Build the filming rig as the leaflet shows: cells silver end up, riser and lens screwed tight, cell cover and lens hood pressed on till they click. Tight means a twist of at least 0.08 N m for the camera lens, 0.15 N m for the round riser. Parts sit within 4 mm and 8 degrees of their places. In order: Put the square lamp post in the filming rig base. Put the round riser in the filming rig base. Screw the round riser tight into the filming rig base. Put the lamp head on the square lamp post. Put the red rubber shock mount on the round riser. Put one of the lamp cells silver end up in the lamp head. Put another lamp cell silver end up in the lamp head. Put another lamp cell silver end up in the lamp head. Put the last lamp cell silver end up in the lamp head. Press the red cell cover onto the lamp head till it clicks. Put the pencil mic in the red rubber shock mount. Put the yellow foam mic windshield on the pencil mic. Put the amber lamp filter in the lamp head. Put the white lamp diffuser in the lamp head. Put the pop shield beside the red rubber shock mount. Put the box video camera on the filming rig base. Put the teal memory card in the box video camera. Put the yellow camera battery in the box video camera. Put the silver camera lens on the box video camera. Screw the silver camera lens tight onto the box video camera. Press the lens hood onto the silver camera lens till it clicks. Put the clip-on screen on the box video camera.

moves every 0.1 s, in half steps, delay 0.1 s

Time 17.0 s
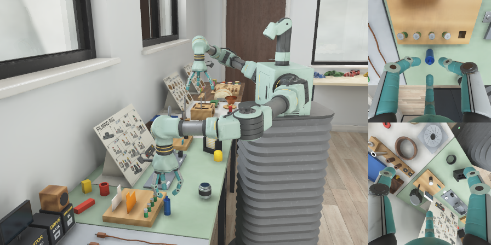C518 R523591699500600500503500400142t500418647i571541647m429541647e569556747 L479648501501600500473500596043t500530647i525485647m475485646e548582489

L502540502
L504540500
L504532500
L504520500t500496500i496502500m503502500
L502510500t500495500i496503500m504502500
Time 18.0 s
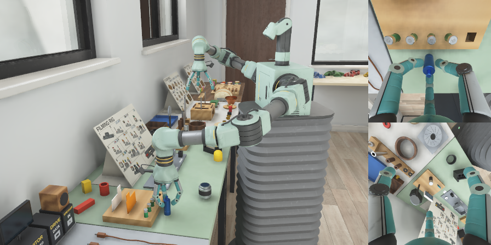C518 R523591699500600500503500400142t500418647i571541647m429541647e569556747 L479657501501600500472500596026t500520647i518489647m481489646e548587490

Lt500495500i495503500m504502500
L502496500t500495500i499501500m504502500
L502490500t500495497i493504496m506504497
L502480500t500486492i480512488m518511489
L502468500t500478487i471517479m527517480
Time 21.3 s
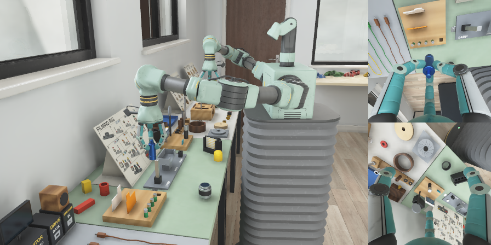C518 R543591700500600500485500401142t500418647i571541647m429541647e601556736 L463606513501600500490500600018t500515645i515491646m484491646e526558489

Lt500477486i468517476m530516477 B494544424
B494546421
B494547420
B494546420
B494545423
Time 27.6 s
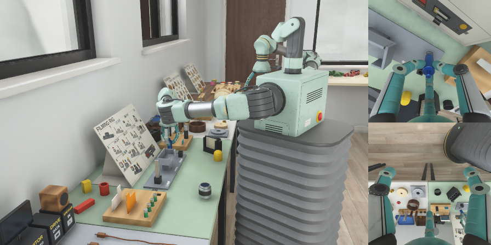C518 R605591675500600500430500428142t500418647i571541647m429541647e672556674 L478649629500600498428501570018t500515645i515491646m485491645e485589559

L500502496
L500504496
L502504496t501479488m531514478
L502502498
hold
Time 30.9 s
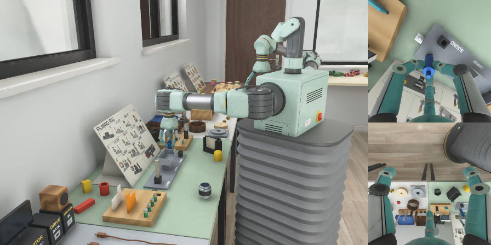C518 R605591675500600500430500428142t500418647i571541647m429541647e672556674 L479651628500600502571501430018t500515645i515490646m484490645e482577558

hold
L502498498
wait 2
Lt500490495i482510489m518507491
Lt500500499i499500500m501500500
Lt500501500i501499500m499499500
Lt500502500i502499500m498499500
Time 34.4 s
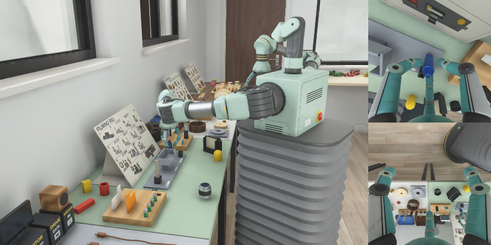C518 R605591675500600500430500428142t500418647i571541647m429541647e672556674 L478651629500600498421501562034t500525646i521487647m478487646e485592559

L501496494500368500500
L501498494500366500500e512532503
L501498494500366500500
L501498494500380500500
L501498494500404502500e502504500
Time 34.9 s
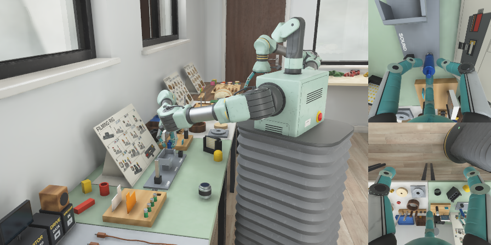C518 R605591675500600500430500428142t500418647i571541647m429541647e672556674 L478651628502600499409501459034t500525646i521487647m478487646e487598559

L502498496500436502500t500495500i496503500m503502500e496486500
L500496496500468500500
Lt500495500i496503500m503502500
Lt500495500i496503500m503502500
Lt500495500i496503500m503502500
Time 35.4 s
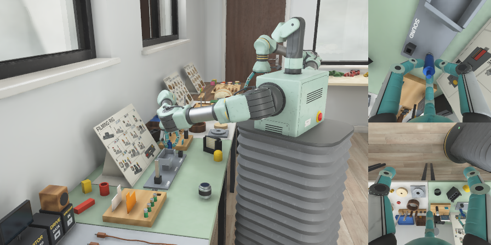C518 R605591675500600500430500428142t500418647i571541647m429541647e672556674 L478651628502600500430501428025t500520646i517490647m481489646e486596558

Lt500495500i499500500m504502500
Lt500496498i494504497m505503498
Lt500486493i481511489m518510490
Lt500482490i475514484m523514485
Lm522513486
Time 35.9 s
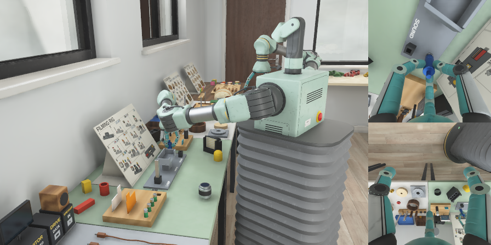C518 R605591675500600500430500428142t500418647i571541647m429541647e672556674 L478651628502600500430501429019t500515646i515491646m484491646e486596558

Li477513485
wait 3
L502498498500512500500e500488504
L500498498500536500500e496472504
L500496498500568500500
L500496500502600500500
L500498500502622500500
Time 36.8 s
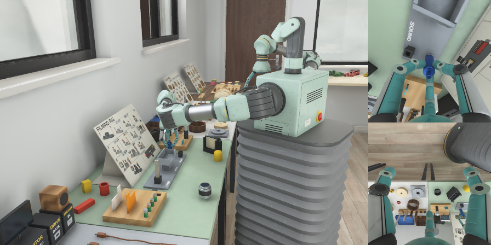C518 R605591675500600500430500428142t500418647i571541647m429541647e672556674 L478651628502600499412501452018t500515646i515491646m483491646e485591558

L500498500500632500500t500482490i476514484m524512485
L500496500500634500500t500480488i473515481m527513482
L502496502500634500500t500478486i471517478m529515479
L502496500500634500500t500477486i469518477m530516478
L504496500500634500500
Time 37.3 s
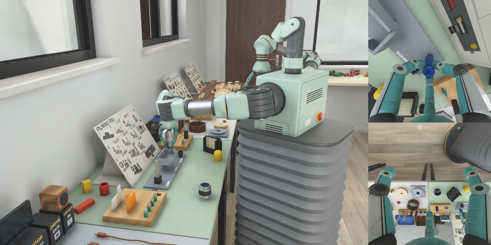C518 R605591675500600500430500428142t500418647i571541647m429541647e672556674 L478651629500600498415501553018t500515645i515491646m484491646e484585560

L504496500500634500500
L504496500500634498500
L504496498500634498500
L506496497500634498500e502492504
L506496497502634500500
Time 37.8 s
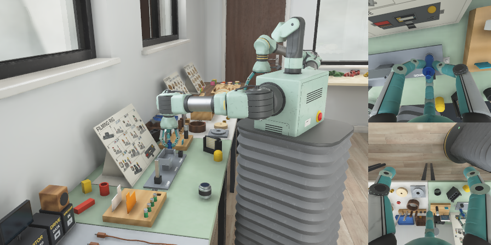C518 R605591675500600500430500428142t500418647i571541647m429541647e672556674 L479651629498600498509502600018t500515645i515491646m484491646e484580560

L506496495502634500500
L504496496500634500500
L504496496500632500500
L503496494500632500500
L503496494500634498500
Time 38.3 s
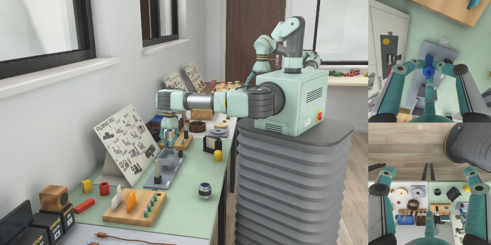C518 R605591675500600500430500428142t500418647i571541647m429541647e672556674 L479652629498600501592502539018t500515645i515491646m484491646e483576559

L501496494498634498500
L501496494500634500500
L501496494500620500500
L501496494500598500500m531515478
L500496496500566500500
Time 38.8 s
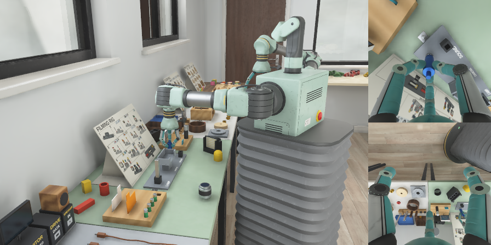C518 R605591675500600500430500428142t500418647i571541647m429541647e672556674 L479652628499600502580502440018t500515645i515491646m484491646e482573559

hold
L502496496500510500500
hold
Lt500483490i475514483m526512484
Lt500489495i482510490m518508491
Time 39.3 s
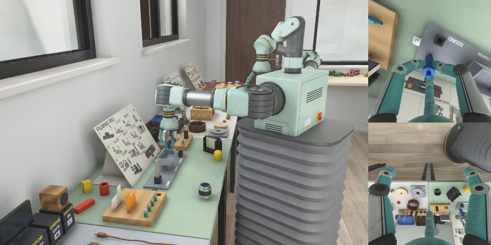C518 R605591675500600500430500428142t500418647i571541647m429541647e672556674 L479652628500600502566502425019t500515646i515491646m483490646e482573559

Lt500496498i494504497m507503497
Lt500501500i501500500m499500500
Lt500502500i501499500m499499500
Lt500503500i502499500m498499500
Lt500504499i503498499m498498499
Lt500506500i505498499m496498499
Lt500505501i504498500m496498500
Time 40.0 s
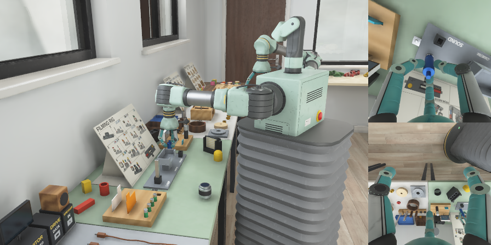C518 R605591675500600500430500428142t500418647i571541647m429541647e672556674 L479651628500600502566502425027t500520645i518489646m480488646e482572559

Lt500504501m498499501
Lm501500501
L500498498500496500500
L500498498500476500500m501501500
L502496498500450500500
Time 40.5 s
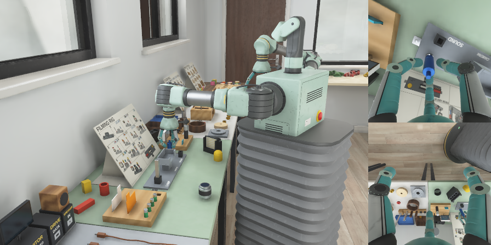C518 R605591675500600500430500428142t500418647i571541647m429541647e672556674 L479652628500600502569501428034t500525646i521488646m478487647e483573559

L502496498500414500500e502520502
L502498498500388500500
L502500498500372500500
L500494500502366500500
L500496500502366502500
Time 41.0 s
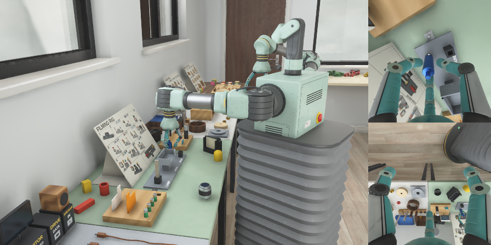C518 R605591675500600500430500428142t500418647i571541647m429541647e671557674 L479651629499600501600501507034t500525646i521488646m478488647e483576559

L500498500500366500500
L500498500500366500500
L498496498500366500500
L498498498500366502500
L498498496500366502500
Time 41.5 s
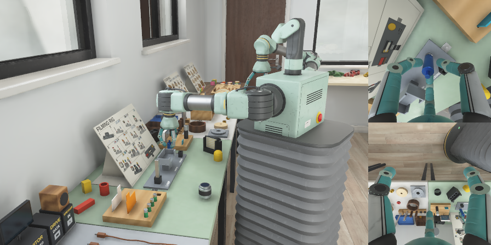C518 R605591675500600500430500428142t500418647i571541647m429541647e671557674 L479651629498600499539502592034t500525646i521488646m478488647e483579560

L498498496500366500500
L498496496502366500500e506528503
L498498496502368500500
L497498494500368502500
L497500494500366500500
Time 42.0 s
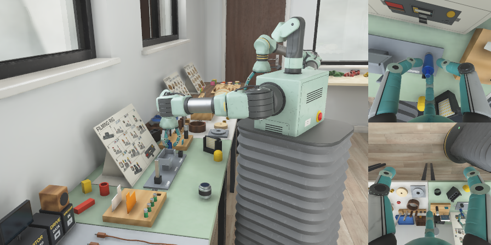C518 R605591675500600500430500428142t500418647i571541647m429541647e672556674 L478651629500600498437501578034t500525646i521488646m478488647e484584560

L499498494500366500500
L499498494500366500500
L501496494500368500500
L503498494500366500500
L501496494500370500500
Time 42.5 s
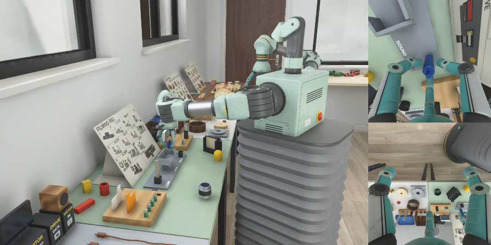C518 R605591675500600500430500428142t500418647i571541647m429541647e672556674 L478651629501600499402501480034t500525646i521488646m478488647e484589558

L501498494500390500500e506526501
L501498494500418500500t500496500i497502500m504502500
L502498496500454500500m505502500
L500496498500480500500t500495500i496502500m505502500
Lt500495500i496502500m505503500
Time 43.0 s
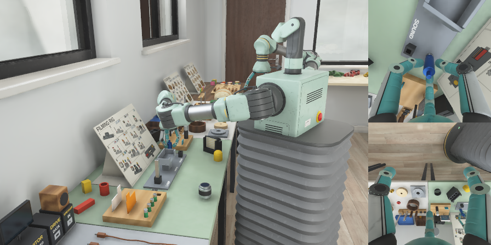C518 R605591675500600500430500428142t500418647i571541647m429541647e672556674 L478651628502600500430501429027t500521646i519489646m482489647e484593557

L502498496t500495500i496502500m505503500
Lt500495500i499501500m500501499
Lt500496498i494503497m507504496
Lt500487493i482510490m520512488
Lt500478486i472516480m531518478
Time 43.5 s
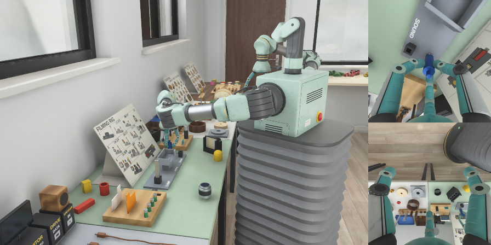C518 R605591675500600500430500428142t500418647i571541647m429541647e672556674 L478652628502600500430501428020t500516646i516491646m484490647e484593558

Lt500476485i470518477m533519475
L502496496500504500500t500482490i476513484m527515482
L502496498500524500500t500484492i478512487m524514485
L500496498500552500500t500483491i477513486m526515484
L500496498500586500500t500481489i474515483m529516480
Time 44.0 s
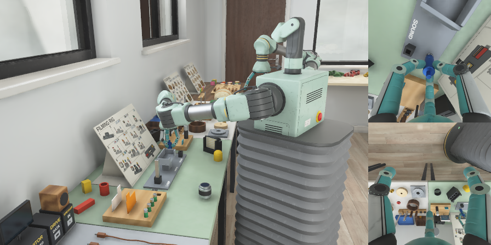C518 R605591675500600500430500428142t500418647i571541647m429541647e672556674 L478652628502600499421501439018t500516646i515491646m484491646e484592558

L500496498500614500500t500484491i479512487m525513485
L500496500500628500500
L500496500500632500500t500482490i477512485m526513483
L500496500500634500500t500480488i474514482m529515480e505482512
L502496500500634500500t500478487i472516480m532517477
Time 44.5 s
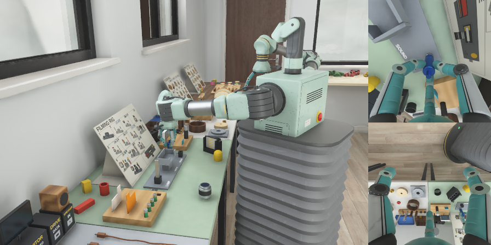C518 R605591675500600500430500428142t500418647i571541647m429541647e672556674 L478652629500600498406501534018t500516646i515491646m484491646e484586559

L502496500500634500500t500477486i470516478m533517475
L502496500500634500500
L504496500500634498500m533517476
L504496500500634498500
L504496498500634500500
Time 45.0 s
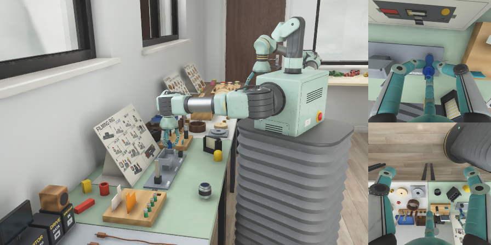C518 R605591675500600500430500428142t500418647i571541647m429541647e672556674 L479652629499600498487502599018t500515645i515491646m484491646e484581561

L504496498502634500500
L504496496502634500500
L504496496500634498500e500492500
L504496496500634500500
L504496496500634500500
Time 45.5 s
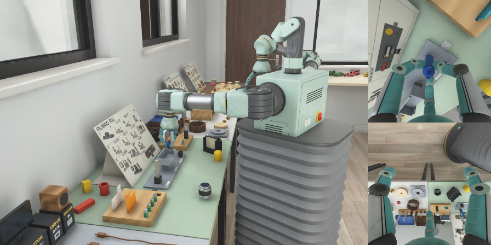C518 R605591675500600500430500428142t500418647i571541647m429541647e672556674 L479652629498600500582502557018t500515645i515491646m484491646e483578560

L504496496500634500500
L503496494500634498500
L501496494500634498500
L501496494500630498500
L502496496500608500500
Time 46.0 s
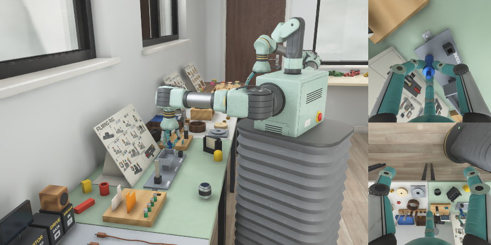C518 R605591675500600500430500428142t500418647i571541647m429541647e672556674 L479652628499600501589501454018t500515645i515491646m484491646e483574559

L502496496500582500500
L502496496500548500500
hold
hold
hold
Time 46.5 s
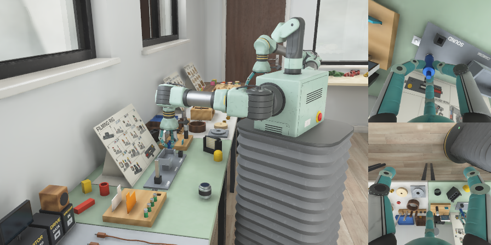C518 R605591675500600500430500428142t500418647i571541647m429541647e672556674 L479652628499600501565502424018t500515645i515491646m484491647e483573559

Lt500483491i477513485m527513483
Lt500494497i491505496m510505496
Lt500501500i501500500m499500500
Lt500502500i502499500m499499500
Lt500503500i502499500m498499500
Lt500504500i503498500m498498500
Lt500505500i504498500m497498499
Lt500505501m497498499
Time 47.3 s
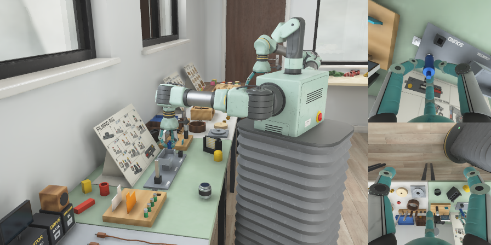C518 R605591675500600500430500428142t500418647i571541647m429541647e672556674 L479652628499600501565501424027t500520646i518489646m480489647e483573559

Lm498499500
Lt500502501
hold
Lt500501500m501500500
L500498496500496500500
L500498498500476500500
L502496498502450500500
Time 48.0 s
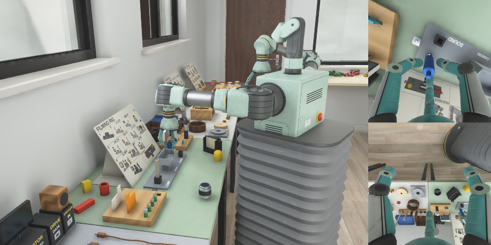C518 R605591675500600500430500428142t500418647i571541647m429541647e672556674 L479652628500600501567501426034t500525647i521488646m478487647e483573559

L502496498502414500500
L502498498500386500500e504518504
L502498498500372500500
L502498500500368500500
L500500500500366500500
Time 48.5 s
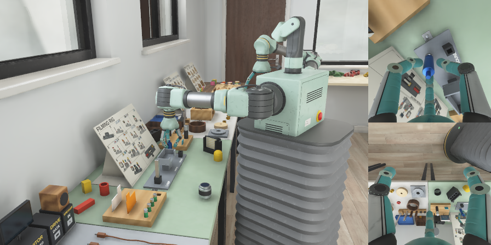C518 R605591675500600500430500428142t500418647i571541647m429541647e672556674 L479651629499600501600502496034t500525647i521488646m478487647e483575559

L500498500500366500500
L498496500500366502500
L498496498500366502500
L498498498500366502500e507526505
L498498496502366500500
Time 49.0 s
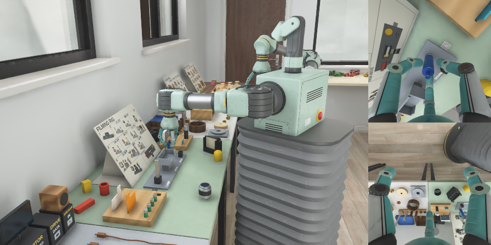C518 R605591675500600500430500428142t500418647i571541647m429541647e672556674 L479652629498600499549502587034t500525647i521488646m478487647e484579560

L498498496502366500500
L496494496500366500500
L498496496500368500500
L499498494500368500500
L499498494500366502500
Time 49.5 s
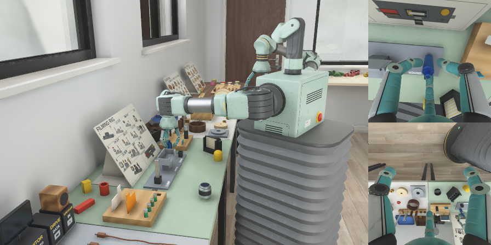C518 R605591675500600500430500428142t500418647i571541647m429541647e671556674 L478652629500600498446501584034t500525647i521488646m478487647e484584560

L499498494500366502500
L499498494500366500500
L501498492500366500500e506528499
L501498494500366500500e508532499
L503498494500370500500
